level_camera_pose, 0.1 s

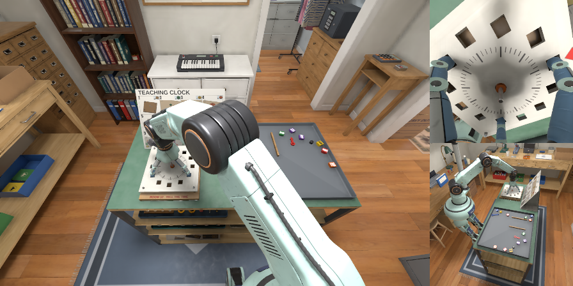R -192 651 408, -1 100 0, 86 1 51, 142, tips 0 -91 141, 77 45 142, -78 45 141. Base. Head 0 50. Camera 702, 0 77 64, 100 0 0
R452663352499600500586501551142t500500500i500500500m500500500 B500500500 E500500

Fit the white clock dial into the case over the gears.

Rt500506504i496497503m503499503
